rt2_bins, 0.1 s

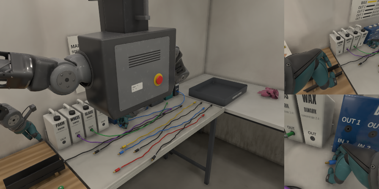R 458 -266 -3, 1 40 -92, 100 -4 0, 16, tips 17 26 107, 17 69 108, 6 44 75, -10 41 66. L 299 285 256, -20 -41 -89, -98 10 17, 10, tips 17 -29 106, 18 -65 108, 7 -44 74, -10 -40 66. Base. Camera -588 479 789, 68 -62 -39, -69 -73 -3

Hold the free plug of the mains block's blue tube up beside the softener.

0 127 127 127 129 127 136 228 129 130 127 129 126 127 128 128 126 128 128 126 128 128 128 128 128 128 229 128 128 128 128 128 128 128 128 128 128 128 128 128 128 128
